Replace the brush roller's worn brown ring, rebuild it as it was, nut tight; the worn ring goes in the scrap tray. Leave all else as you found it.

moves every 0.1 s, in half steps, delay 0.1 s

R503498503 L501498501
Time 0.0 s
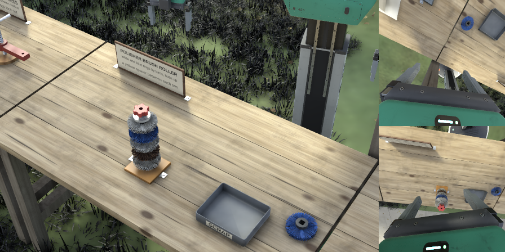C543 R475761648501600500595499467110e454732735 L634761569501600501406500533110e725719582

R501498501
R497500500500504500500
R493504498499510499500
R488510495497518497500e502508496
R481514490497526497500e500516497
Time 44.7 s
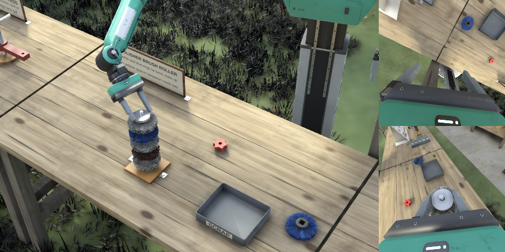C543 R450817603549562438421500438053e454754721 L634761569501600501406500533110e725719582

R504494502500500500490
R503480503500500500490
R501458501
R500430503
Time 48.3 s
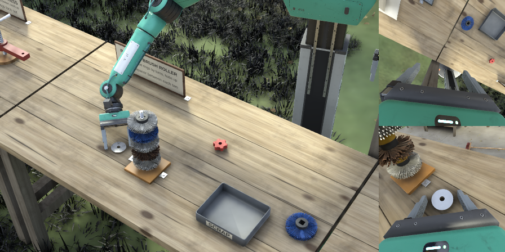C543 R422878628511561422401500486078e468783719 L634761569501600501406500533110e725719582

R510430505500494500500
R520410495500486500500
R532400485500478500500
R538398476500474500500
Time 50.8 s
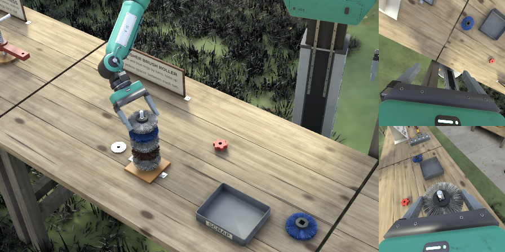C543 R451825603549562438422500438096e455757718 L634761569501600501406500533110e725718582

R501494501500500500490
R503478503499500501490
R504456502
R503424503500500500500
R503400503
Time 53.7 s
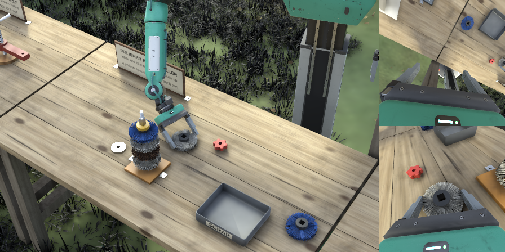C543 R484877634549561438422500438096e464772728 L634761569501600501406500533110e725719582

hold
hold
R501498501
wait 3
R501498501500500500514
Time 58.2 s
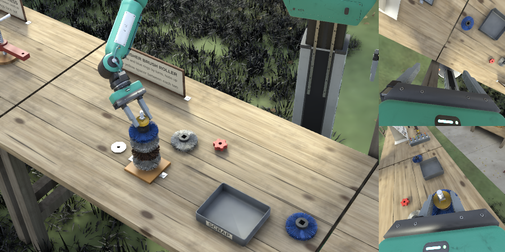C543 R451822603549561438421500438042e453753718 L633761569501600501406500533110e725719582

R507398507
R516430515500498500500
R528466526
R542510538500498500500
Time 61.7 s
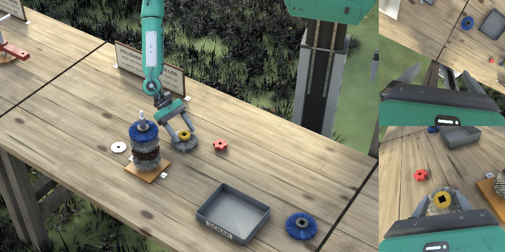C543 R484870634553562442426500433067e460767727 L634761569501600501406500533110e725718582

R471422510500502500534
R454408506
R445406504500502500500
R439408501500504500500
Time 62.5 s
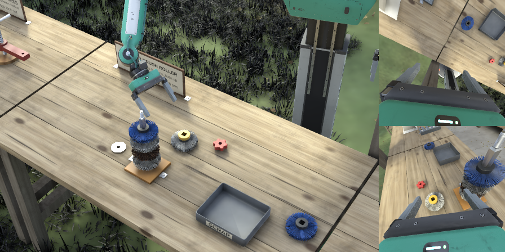C543 R462835635550562440423500436110e454738733 L634761569501600501406500533110e725718582

R436456453
R438480432500504500500
R439492420
R456502421
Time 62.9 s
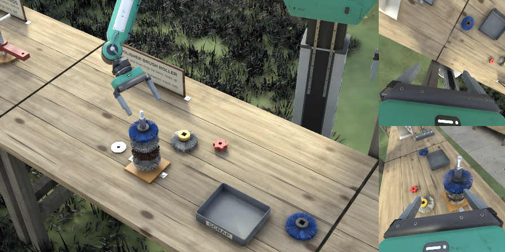C543 R448827624549562439422500438110e453741731 L634761569501600501406500533110e725718582

R484514431499502501500
R512522441e505542455
R530528449e505536458
R536526457
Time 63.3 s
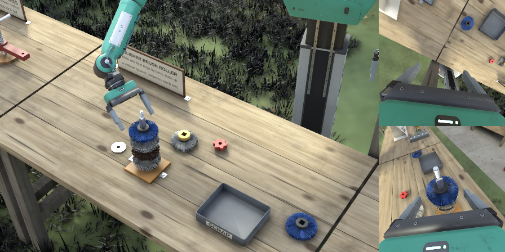C543 R445831609549561438421500438110e454754720 L633761569501600501406500533110e725718582

R533524465
R521514478501502501500
hold
R503498500
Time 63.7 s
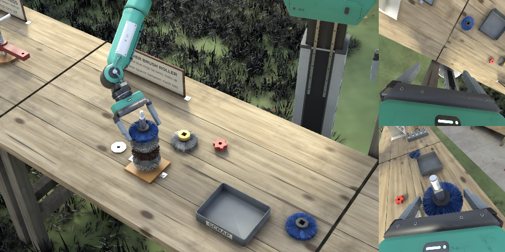C543 R451836603548562438421500439110e455759715 L634761569501600501406500533110e725718582

hold
R504498502499500499460
R504498502500500500460
R501498501500500500460
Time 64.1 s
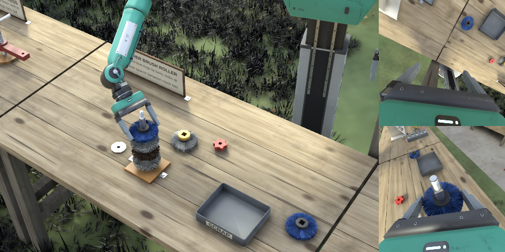C543 R451836603548562438421500439096e455759715 L634761569501600501406500533110e725718582

R501498501500500500490
R501498501500500500490
R501484501500500500490
R503464503
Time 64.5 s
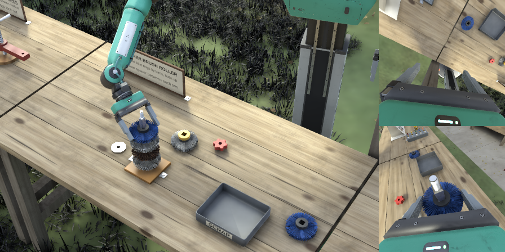C543 R451836603548562438421500439096e455759715 L634761569501600501406500533110e725718582

R503432503
R503404503
R503386503
R503382503
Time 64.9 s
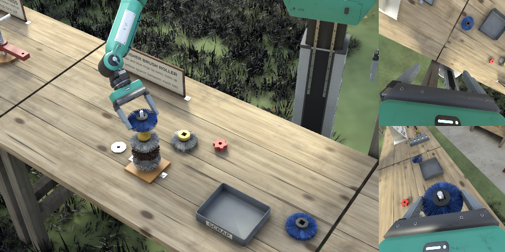C543 R451820603548562438421500439096e453752718 L633761569501600501406500533110e725718582

R503396516
R503416533
R501446558
R501478585
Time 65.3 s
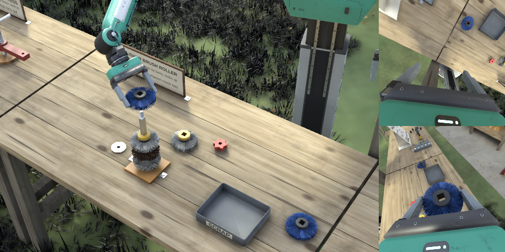C543 R451800607548562438421500439096e452740725 L634761569501600501406500533110e725718582

R501512594
R501542585
R502570565
R500594545
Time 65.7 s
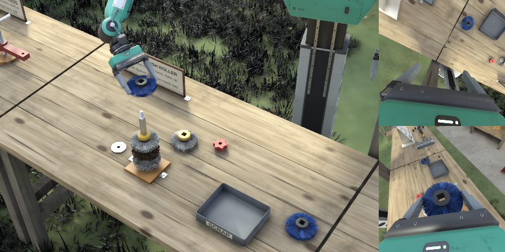C543 R451805625548562438421500439096e453726735 L634761569501600501406500533110e725718582

R501606537
R501610537500500500500
R501606537
R504606537
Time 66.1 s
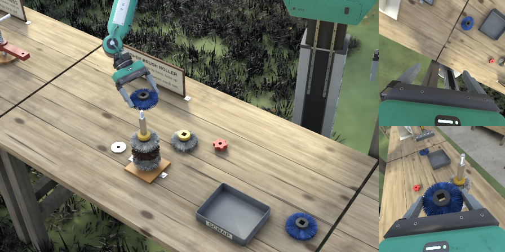C543 R450828633549561438421500439096e453732733 L633761569501600501406500533110e725718582

R502606536
R502608536
R502606536500500500500e512574481
R502606536e515576478
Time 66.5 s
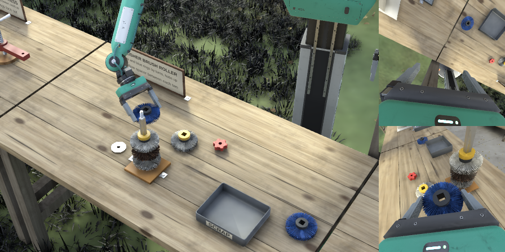C543 R450851641549561438421501438096e454746730 L634761569501600501406500533110e725718582

R500602527
R502596514
R503574506
R503548500
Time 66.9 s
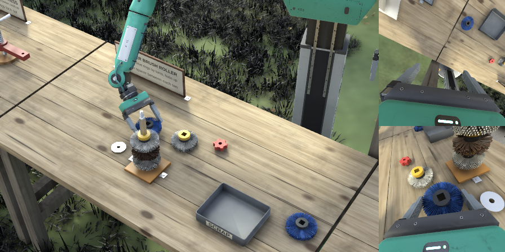C543 R450870645549561438421501438096e459763725 L633761569501600501406500533110e725719582

R500524500
hold
hold
hold
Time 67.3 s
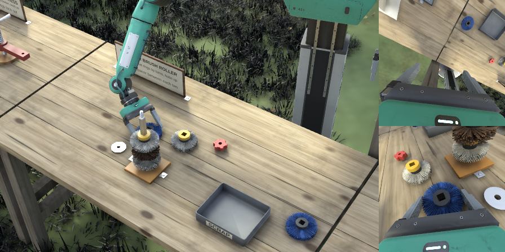C543 R450877645549561438421500438096e461770723 L634761569501600501406500533110e725718582

R501498501
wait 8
R501498501500500500514
hold
hold
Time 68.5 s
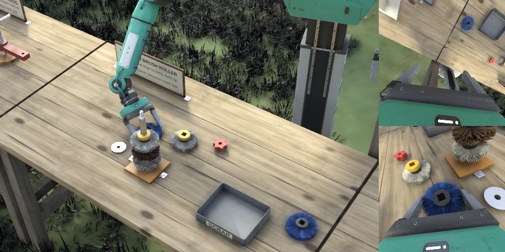C543 R450877645549562438421501438101e461770723 L634761569501600501406500533110e725719582

hold
R501492501
R501478504
R500458506
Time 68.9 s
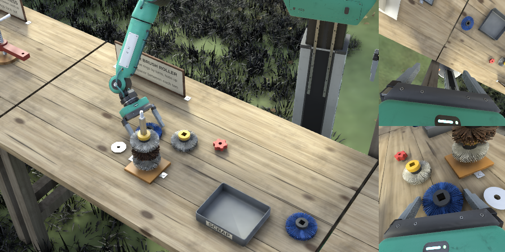C543 R450877645549562438421501438110e461769723 L634761569501600501406500533110e725718582

R496430504
R493408495
R493400480
R493404463500500500460
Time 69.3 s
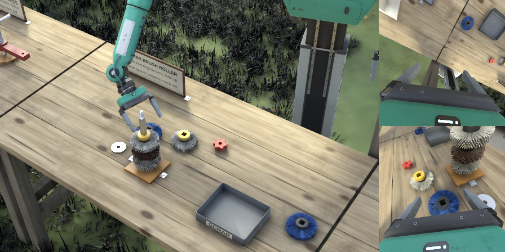C543 R449861645549562438421501439110e457758728 L633761569501600501406500533110e725718582

R490414447500500500460
R486422437499500499468
R485432427
R483438421
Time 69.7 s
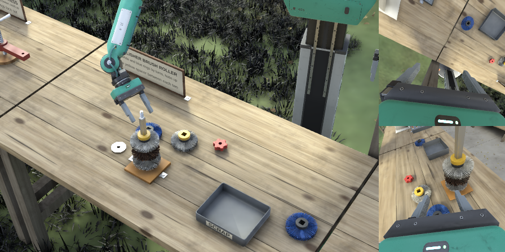C543 R446844633549561438421501439066e454748728 L634761569501600501406500533110e725719582

R486444419
R493454423
R506478435500500503500
R521502443
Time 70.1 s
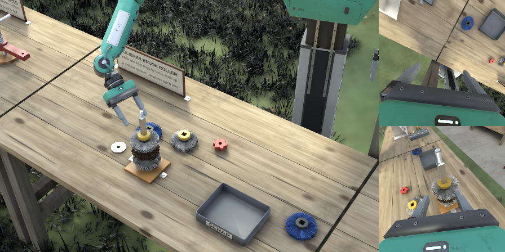C543 R443834616549561438421501439066e453751721 L633761569501600501406500533110e725718582

R534520451e502530458
R536526457
R532522463
R523516474500500500500
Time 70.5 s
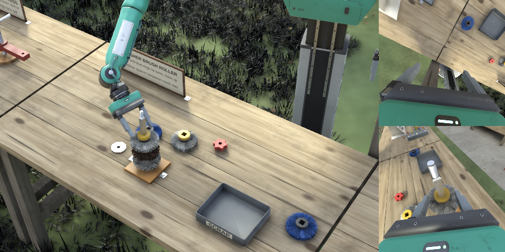C543 R448838606549561438421500438066e454756714 L634761569501600501406500533110e725718582

R513508488
hold
hold
hold
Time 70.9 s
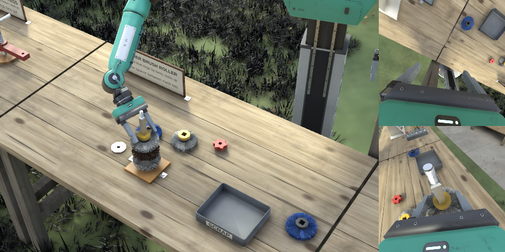C543 R451841602549561438421500438066e455758711 L634761569501600501406500533110e725718582

R501496501500500500460
R501498501500500500460
R501498501500500500460
R503498503500500500460
R501498501500500500490
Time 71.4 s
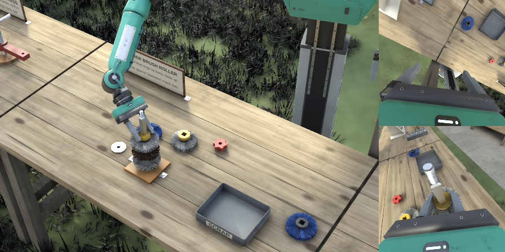C543 R451841603549561438421500438043e455758711 L634761569501600501406500533110e725718582

R501498501500500500490
R501492501500500500490
R503474503
R503450503
R503420503
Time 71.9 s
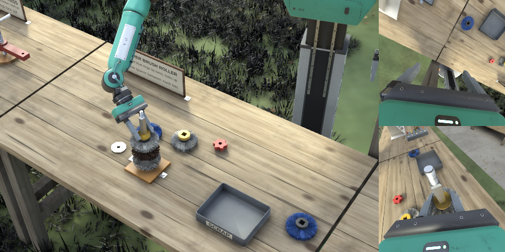C543 R451839603549561438421501438042e454757712 L634761569501600501406500533110e725719582

R501396501
R503386503
R503388503
R503398506
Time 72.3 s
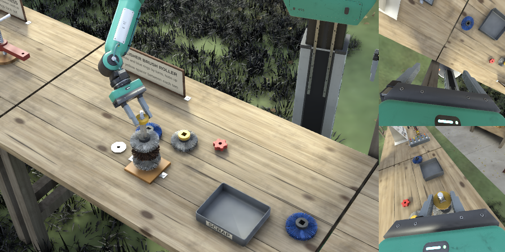C543 R451819603549561438421500439042e452747718 L634761569501600501406500533110e725718582

R502412511
R502444523
R502484536500498500500
R503528551
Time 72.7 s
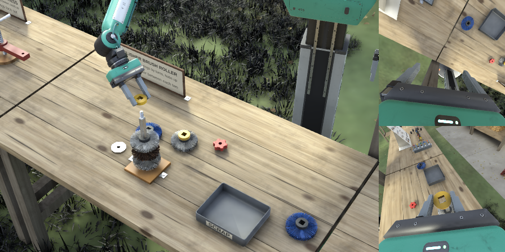C543 R451802605549561438421500439042e451738724 L634761569501600501406500533110e725718582

R501558564500498500500
R501576569500496500500
R501582569
R501588564500498500500
